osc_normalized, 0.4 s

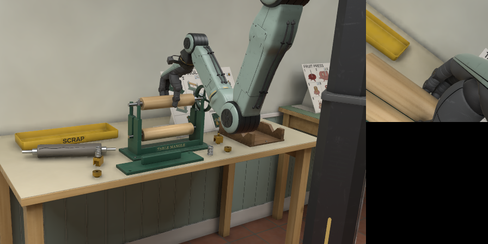R 549 -278 195, 0 1 -100, 87 -50 -1, 39, tips 20 26 148, 31 84 150, 8 84 150, -13 52 68. Base. Camera -210 1130 558, 43 -86 -27, -89 -46 5

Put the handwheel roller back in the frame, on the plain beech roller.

[-0.005, 0.003, -0.124, 0.000, 0.000, 0.000, 0.59, 0.000, 0.000, 0.000, 0.000, 0.000, 0.000, 0.000, 0.000, 0.000, 0.000, 0.000, 0.000, 0.000, 0.000, 0.000]
